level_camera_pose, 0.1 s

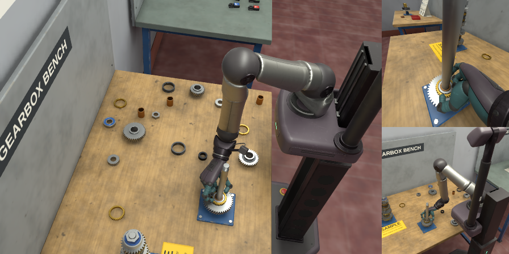R 174 1165 673, 32 84 -45, -80 -2 -60, 32, tips 16 16 108, 15 79 110, 6 45 62, -10 43 56, -22 42 51. Base. Camera 1236, 5 76 65, 100 -6 0
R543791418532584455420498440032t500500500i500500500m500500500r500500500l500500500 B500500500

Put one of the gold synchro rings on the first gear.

R543792418531584455420498440017t500505499i501494498l501499500
